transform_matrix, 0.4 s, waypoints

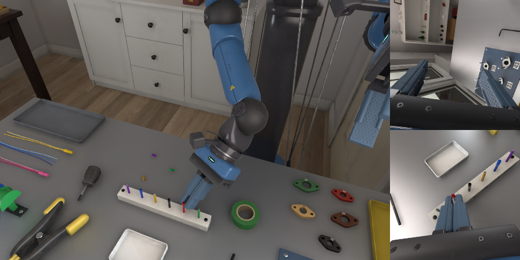R 528 -203 49, 55 -45 -71, -63 -77 0, 5. L 584 32 358, 77 -28 -58, -56 14 -81, 94. Camera 854 -123 557, -73 -15 -67, -21 98 0
right matrix: 0.548 -0.634 0.546 0.528 -0.446 -0.773 -0.450 -0.203 0.707 0.003 -0.707 0.049; gripper: 0.005
left matrix: -0.306 -0.563 0.768 0.584 -0.951 0.137 -0.278 0.032 0.052 -0.815 -0.577 0.358; gripper: 0.094

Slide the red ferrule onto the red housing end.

right matrix: 0.548 -0.634 0.546 0.528 -0.446 -0.774 -0.450 -0.203 0.708 0.003 -0.706 0.042
left matrix: -0.306 -0.563 0.768 0.584 -0.951 0.136 -0.279 0.032 0.052 -0.815 -0.577 0.358
